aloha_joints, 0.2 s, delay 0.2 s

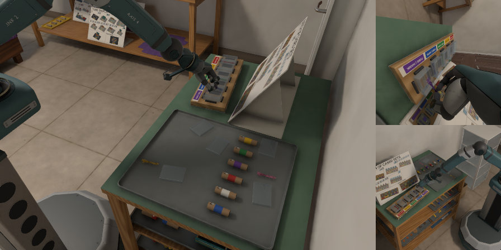R joints 48 51 88 -8 -67, 518 -538 80, -10 -71 -70, 99 1 -16, 1, tips 18 34 106, 18 57 108, 7 44 66. Torso joints 627. Base. Camera -308 -801 694, 67 31 -68, 42 -91 0
[0.831, 0.883, 1.541, -0.142, -1.174, 0.01, 0.018, 0.034, 0.106, 0.018, 0.057, 0.108, 0.007, 0.044, 0.066, 0.627, 0.000, 0.000, 0.000]

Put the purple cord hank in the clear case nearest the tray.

[0.827, 0.923, 1.535, -0.162, -1.169, 0.00, 0.018, 0.038, 0.105, 0.019, 0.054, 0.106, 0.007, 0.044, 0.066, 0.627, 0.000, 0.000, 0.000]
